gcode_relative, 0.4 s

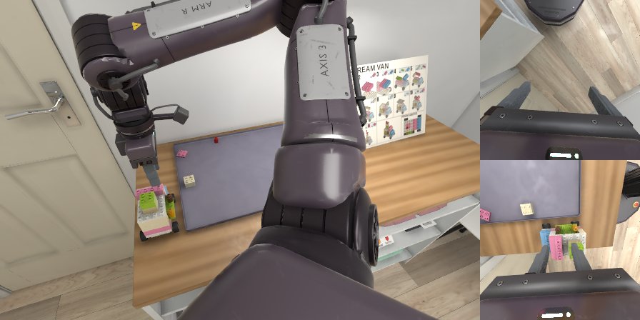R 429 -298 172, 0 1 -100, -71 71 1, 41. L 503 90 140, 0 0 -100, 0 100 0, 110. Base. Head -63 43. Camera 93 -74 546, 33 -65 -68, -89 -45 0

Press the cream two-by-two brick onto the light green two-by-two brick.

T1 G91 G1 X12.1 Y-79.7 Z-39.1 A-0.2 B-0.2 C0.5 S44.3
T2 G91 G1 X0.1 Y-0.8 Z0.0
